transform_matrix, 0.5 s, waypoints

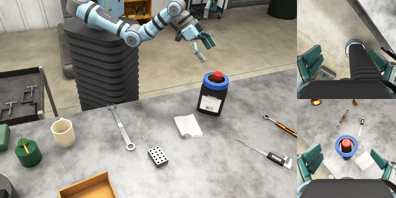R 655 -159 306, 70 0 -71, 0 -100 0, 120. L 553 212 336, 0 0 -100, 0 -100 0, 120. Camera 791 -1044 786, -32 69 -65, 90 44 3
right matrix: 0.715 0.004 0.699 0.655 0.004 -1.000 0.002 -0.159 0.699 0.001 -0.715 0.306; gripper: 0.120
left matrix: 1.000 0.000 -0.002 0.553 0.000 -1.000 0.000 0.212 -0.002 0.000 -1.000 0.336; gripper: 0.120

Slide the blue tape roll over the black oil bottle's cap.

done
